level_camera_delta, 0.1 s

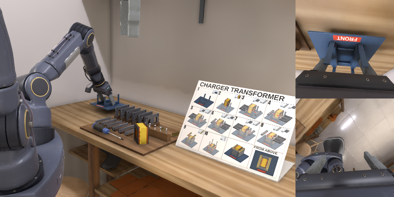R -39 12 615, 0 100 0, 20 0 -98, 110. L -217 432 1611, 31 89 35, -74 -1 68, 80. Base. Camera 493, 1 25 97, 100 -3 0

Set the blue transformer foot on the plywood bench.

R500500500500500500500 L476495469500500499490 B500500500
